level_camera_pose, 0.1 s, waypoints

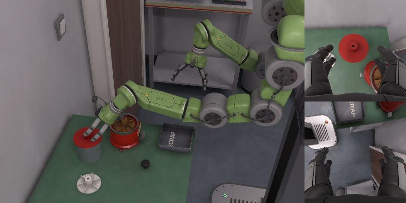R 159 1018 1336, -20 97 -11, -93 -16 33, 126, tips 18 -74 147, 18 74 147, -18 74 147, -18 -74 147. L -239 1039 1073, -60 79 16, 25 0 97, 108, tips 19 62 147, 18 -62 147, -18 -61 147, -18 61 147. Base. Camera 1212, -1 65 76, 100 1 0
R540755584480597489407484533126t500500500i500500500m500500500r500500500 L440760518440579516525500597108t500500500i500500500m500500500r500500500 B500500500

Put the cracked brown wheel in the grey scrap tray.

L451752519440579515524500597094t500494500i500510500m500511500r500489500
